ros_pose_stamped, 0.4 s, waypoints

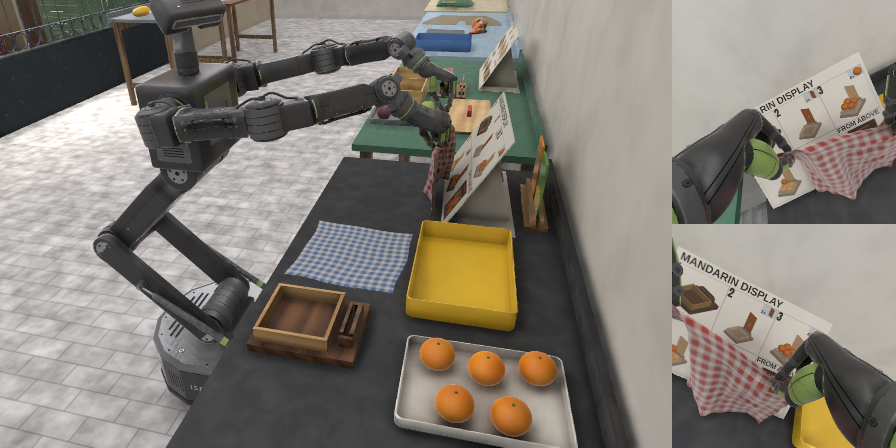R 739 -29 209, 23 26 -94, 97 0 23, 0, tips 16 30 124, 18 43 123, 6 45 63, -10 43 56, -22 42 51. L 737 156 252, 21 -25 -95, -98 0 -22, 0, tips 15 -36 124, 17 -51 124, 6 -45 63, -10 -43 56, -22 -42 51. Base. Camera 785 -1296 711, -22 83 -51, 97 24 -2
right_pose: {position: {x: 0.7387, y: -0.0291, z: 0.2089}, orientation: {x: -0.687, y: -0.705, z: -0.175, w: 0.010}}
right_gripper: {position: 0.0000}
right_thumb: {thumb_x: 0.0162, thumb_y: 0.0299, thumb_z: 0.1243}
right_index: {index_x: 0.0180, index_y: 0.0433, index_z: 0.1229}
right_middle: {middle_x: 0.0062, middle_y: 0.0450, middle_z: 0.0626}
right_ring: {ring_x: -0.0098, ring_y: 0.0434, ring_z: 0.0556}
right_little: {little_x: -0.0219, little_y: 0.0418, little_z: 0.0509}
left_pose: {position: {x: 0.7371, y: 0.1563, z: 0.2519}, orientation: {x: 0.687, y: -0.708, z: 0.164, w: 0.010}}
left_gripper: {position: 0.0000}
left_thumb: {thumb_x: 0.0155, thumb_y: -0.0355, thumb_z: 0.1237}
left_index: {index_x: 0.0168, index_y: -0.0507, index_z: 0.1241}
left_middle: {middle_x: 0.0063, middle_y: -0.0449, middle_z: 0.0625}
left_ring: {ring_x: -0.0099, ring_y: -0.0429, ring_z: 0.0558}
left_little: {little_x: -0.0218, little_y: -0.0417, little_z: 0.0507}
base: {forward: 0.0000, left: 0.0000, turn_left: 0.000}

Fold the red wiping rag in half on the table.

right_pose: {position: {x: 0.7293, y: -0.0329, z: 0.1965}, orientation: {x: -0.686, y: -0.705, z: -0.179, w: 0.004}}
right_thumb: {thumb_x: 0.0172, thumb_y: 0.0489, thumb_z: 0.1183}
right_index: {index_x: 0.0200, index_y: 0.0307, index_z: 0.1158}
right_middle: {middle_x: 0.0063, middle_y: 0.0447, middle_z: 0.0627}
right_ring: {ring_x: -0.0099, ring_y: 0.0437, ring_z: 0.0554}
right_little: {little_x: -0.0216, little_y: 0.0418, little_z: 0.0509}
left_pose: {position: {x: 0.7261, y: 0.1573, z: 0.2417}, orientation: {x: 0.687, y: -0.707, z: 0.171, w: 0.003}}
left_thumb: {thumb_x: 0.0165, thumb_y: -0.0517, thumb_z: 0.1186}
left_index: {index_x: 0.0189, index_y: -0.0374, index_z: 0.1182}
left_middle: {middle_x: 0.0062, middle_y: -0.0446, middle_z: 0.0631}
left_ring: {ring_x: -0.0103, ring_y: -0.0425, ring_z: 0.0558}
left_little: {little_x: -0.0212, little_y: -0.0411, little_z: 0.0512}
